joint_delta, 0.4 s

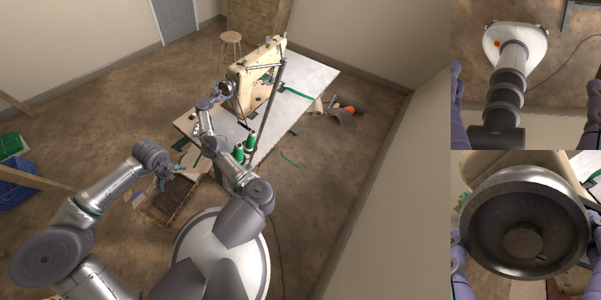R joints 73 6 -121 35 -140 49 25, 458 -515 208, 9 -100 -1, -86 -7 -50, 80, tips 0 -49 96, 8 43 97, -8 42 97. L joints 121 2 85 89 121 87 -5, 271 -51 218, 0 0 -100, 0 -100 0, 83, tips 0 50 96, 8 -49 97, -8 -49 97. Torso joints 245. Camera 25 -49 707, 34 -36 -87, -73 -68 0

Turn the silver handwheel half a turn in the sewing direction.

R500500500502500499499479t500553493i500456493m500456492 L500500500500500500501500
